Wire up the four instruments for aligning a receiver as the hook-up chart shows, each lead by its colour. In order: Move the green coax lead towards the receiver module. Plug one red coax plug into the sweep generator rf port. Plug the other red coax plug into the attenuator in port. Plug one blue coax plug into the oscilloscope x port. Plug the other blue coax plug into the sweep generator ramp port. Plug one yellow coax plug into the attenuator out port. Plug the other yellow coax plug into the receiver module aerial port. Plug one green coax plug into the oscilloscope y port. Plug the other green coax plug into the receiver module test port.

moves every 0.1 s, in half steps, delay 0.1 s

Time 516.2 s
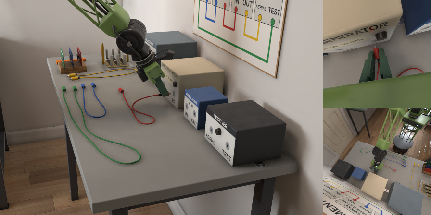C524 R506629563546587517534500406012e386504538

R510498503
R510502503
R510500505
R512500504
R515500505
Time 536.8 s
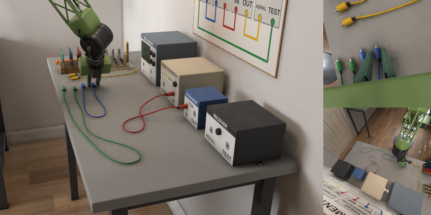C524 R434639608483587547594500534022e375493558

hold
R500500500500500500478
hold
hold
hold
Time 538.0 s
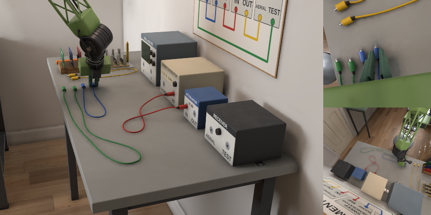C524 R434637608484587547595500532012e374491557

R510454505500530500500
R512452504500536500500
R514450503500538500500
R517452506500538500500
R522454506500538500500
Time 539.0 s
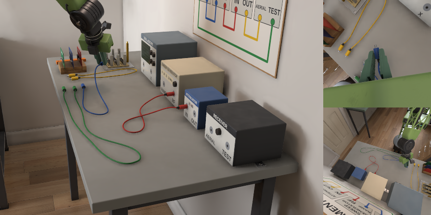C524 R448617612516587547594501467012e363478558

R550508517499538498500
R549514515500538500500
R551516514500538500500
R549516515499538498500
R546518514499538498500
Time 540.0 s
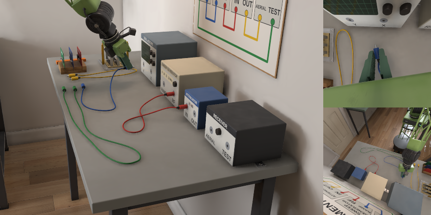C524 R471624619540587529557501418012e368490570

R529514508500524500500
R530514510500524500500
R527514509500524500500
R527514509499520498500
R524512506499514498500
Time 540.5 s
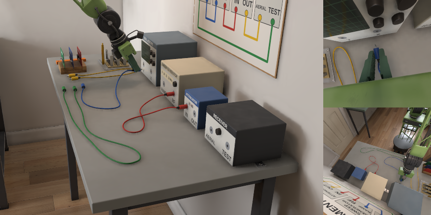C524 R480628622546587518537500407012e371496575

R517508504
R510504503
hold
hold
hold
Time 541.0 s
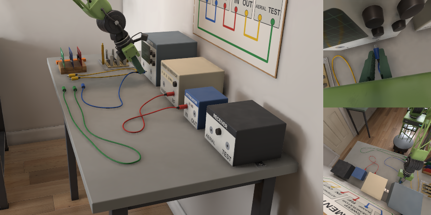C524 R482629622547587517534500406012e373499576

R502502499
R506502498
R507500497501500502500
R509500496
R510500498
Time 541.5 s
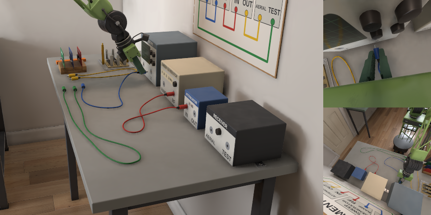C524 R484630622546587517534501406012e374500576

R511500500498500501500
R511498500
R510500503
R510500503
R510498505
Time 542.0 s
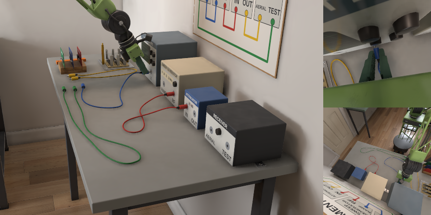C524 R487630622545588516534500406012e375502576

R512498504
R515500505
R516500507
R518500508
R520500507
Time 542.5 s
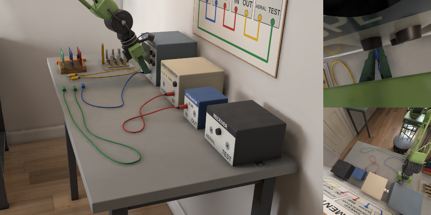C524 R488630623544588516534500406012e376503576

R517500506
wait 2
R508500503
R503500501
R500500500
R497500499
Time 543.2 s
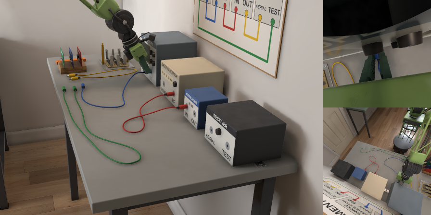C524 R489630623545588516534500406012e376503576

hold
hold
R500500500
hold
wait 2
R500500500500500500513
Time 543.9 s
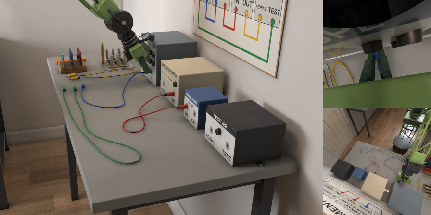C524 R489630623545588517534500406012e376503576

hold
hold
hold
R495496498
R487486494
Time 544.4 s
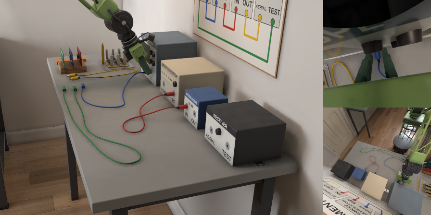C524 R488629623545588517534500406025e375503576

R477476492500496500500
R470472488500486500500
R465474488500476500500
R461480488500472500500
R461484489500472500500
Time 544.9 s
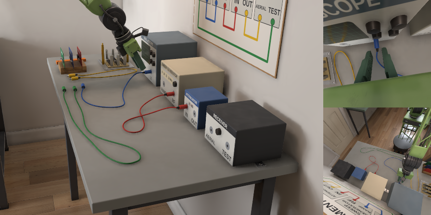C524 R479623620542587524550500413025e371494572

R461488489501472502500
R461488488501470502500
R458488486500468500500
R456490487500466500500
R452494487500464500500
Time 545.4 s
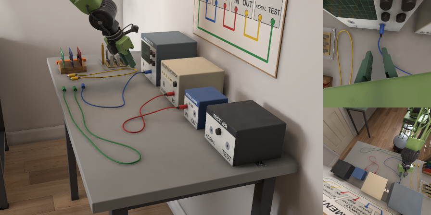C524 R468620617534587535572500431025e367486566

R447496486502464499500
R447498486502464499500
R447500486500462500500
R447504486500462500500
R447506486501462502500
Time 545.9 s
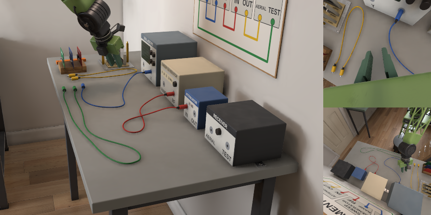C524 R455620613522587544590500456025e365481560

R447506485501464502500
R449506486500464500500
R447508486500464500500
R447512486501462502500
R447514486501462502500
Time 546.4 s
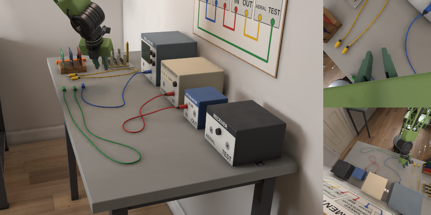C524 R441622610506587550599500488025e365480556

R449516486500464500500
R451518485500464500500
R456518485501466502500
R463520487501472502500
R468518491500480500500
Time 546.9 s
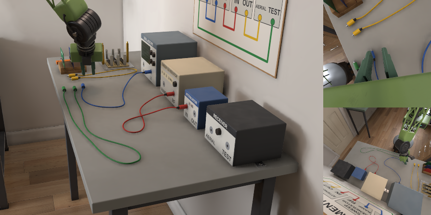C524 R428627606490586549598500521025e366481555

R474516493500486500500
R481514495
R490510495
R495504498498498501500
hold
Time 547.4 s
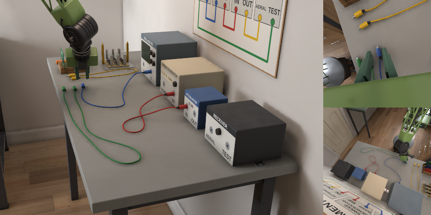C524 R424629605487587548597500525025e367481555

R501500502500500500500
hold
R500500500
R500500500500500500497
R500508500
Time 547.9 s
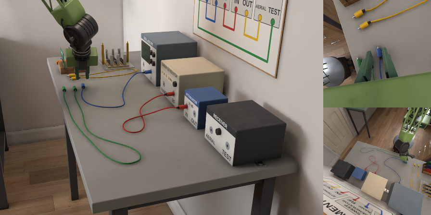C524 R424629605487587548597500525024e367481555

R500516500
R502528499
R503532501
R503532501
R501526502
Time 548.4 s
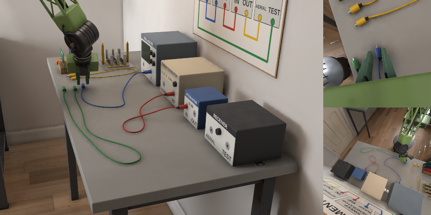C524 R425637605487586548597500526022e370486556

R500518500
R500510500
hold
hold
R501500502500500500477
hold
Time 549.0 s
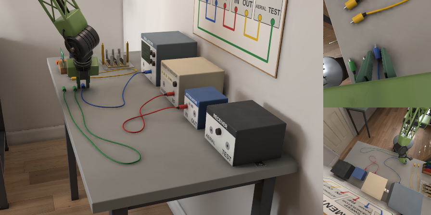C524 R425639605487587548597500525022e371488556

R500500500
hold
hold
hold
hold
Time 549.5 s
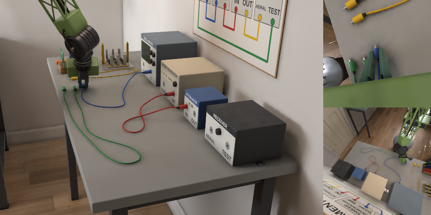C524 R425639605487587548597500525012e371488556

hold
R502484499500504500500
R506466500500508500500
R512446497500520500500
R520438496500532500500
R528432493500538500500
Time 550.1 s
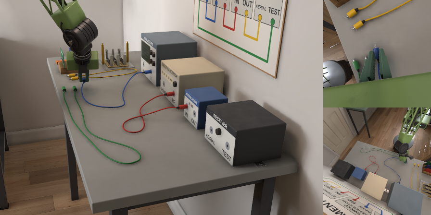C524 R428627604496587550600500508012e366480554

R535434491499538498500
R547446484500538500500
R558458477500538500500
R569476473500540500500
R573486471499540498500
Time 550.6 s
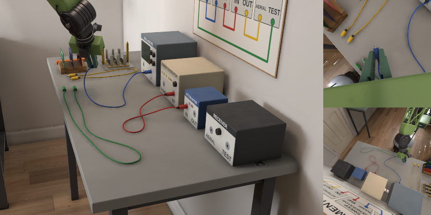C524 R441616600512587549597500476012e360473550

R573498467499540498500
R573504467500538500500
R572508470500538500500
R573510471497540499500
R573512473497540499500
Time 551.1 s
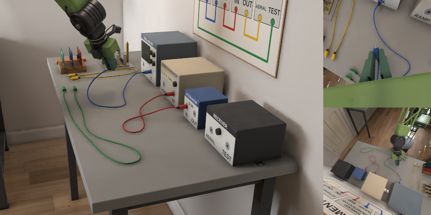C524 R460617591528587541582500443012e365477547

R574516475500540500500
R574522480500538500500
R572522487499538498500
R566524493499536498500
R561522495499532498500
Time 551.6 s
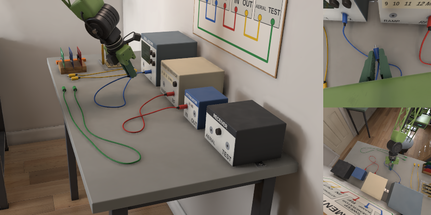C524 R479622587540587529558500418012e373487549

R555522498499530498500
R550522502500528500500
R545522504500526500500
R538520504500520500500
R530518505500514500500
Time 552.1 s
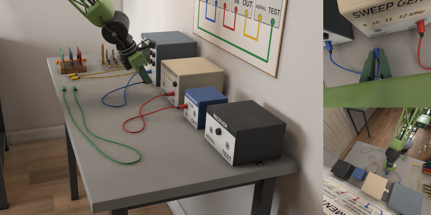C524 R492628587545587518537500407012e379496554

R520512503
R512506502
hold
hold
R500500500
hold
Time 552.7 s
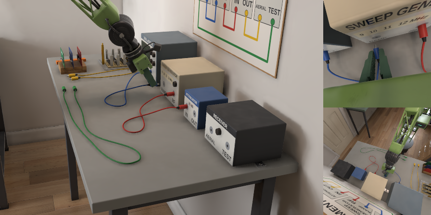C524 R495629587546587517534500406012e381499554

R502500499
R506500498
R509500496
R509500496
R510498498
R510498498
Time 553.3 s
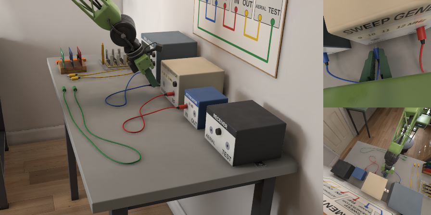C524 R497629586546587517534500406012e382500554

R509500501
R510500503
R510500505
R512500504
R512500504
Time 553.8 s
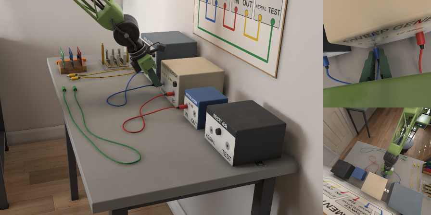C524 R499630587546587517534500406012e383502554

R512498504
R513498506499500498500
R517500506
R520500507
hold
